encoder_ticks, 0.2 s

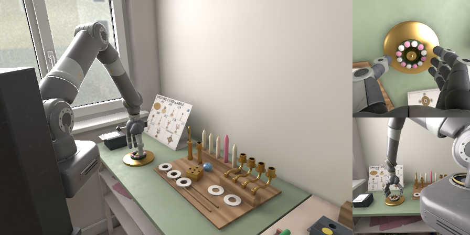R joints -1 51 -6 97 0 37 -53, 628 -39 824, 1 0 -100, 85 53 1, 98, tips 0 -61 176, 30 60 178, 0 60 178, -30 60 178. Torso joints 811. Base. Camera -497 -482 1405, 93 18 -33, 18 -98 -5
2039,2625,1977,3155,2048,2470,1447,98,0,-61,176,30,60,178,0,60,178,-30,60,178,811,0,0,2048

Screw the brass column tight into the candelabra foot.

2038,2619,1976,3155,2045,2478,1446,101,0,-63,176,30,60,178,0,61,178,-30,60,178,811,0,0,2048
